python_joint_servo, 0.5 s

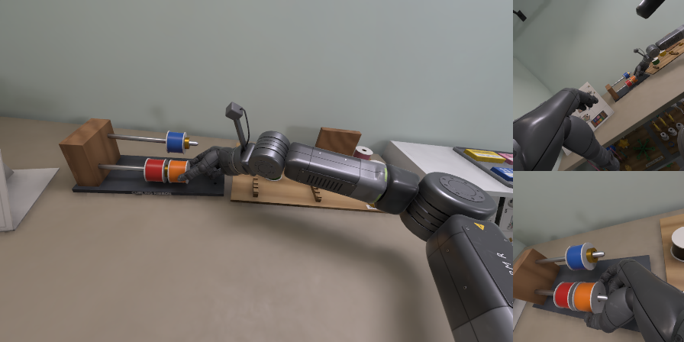R joints 108 47 -89 97 71 -36 106, 675 -83 846, 14 86 -49, 92 -29 -26, 35, tips 15 13 124, 15 81 125, 6 45 63, -10 42 56, -22 41 51. L joints 150 108 -37 128 136 -97 22, 200 331 1066, 45 -21 -87, -79 37 -50, 96, tips 15 12 123, 21 -106 124, 4 -106 125, -13 -107 122, -28 -104 102. Torso joints 98. Base. Head -24 20. Camera 239 -37 1173, 71 -39 -59, -39 -91 13
right.servo_j([1.883, 0.816, -1.557, 1.695, 1.244, -0.620, 1.856])
right.gripper.move(0.035)
right.move_thumb(0.015, 0.013, 0.124)
right.move_index(0.015, 0.081, 0.125)
right.move_middle(0.006, 0.045, 0.063)
right.move_ring(-0.010, 0.042, 0.056)
right.move_little(-0.022, 0.041, 0.051)
left.servo_j([2.610, 1.891, -0.652, 2.238, 2.373, -1.692, 0.378])
left.gripper.move(0.096)
left.move_thumb(0.015, 0.012, 0.123)
left.move_index(0.021, -0.106, 0.124)
left.move_middle(0.004, -0.106, 0.125)
left.move_ring(-0.013, -0.107, 0.122)
left.move_little(-0.028, -0.104, 0.102)
torso.move(0.098)
base.move(0.000, 0.000, 0.000)
head.move(-0.421, 0.344)

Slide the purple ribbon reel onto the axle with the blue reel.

right.servo_j([1.919, 0.906, -1.575, 1.742, 1.317, -0.616, 1.796])
right.gripper.move(0.058)
right.move_thumb(0.015, -0.004, 0.124)
right.move_index(0.015, 0.098, 0.125)
right.move_middle(0.006, 0.043, 0.071)
right.move_ring(-0.010, 0.040, 0.062)
right.move_little(-0.021, 0.039, 0.056)
left.servo_j([2.609, 1.886, -0.645, 2.234, 2.373, -1.696, 0.382])
torso.move(0.097)
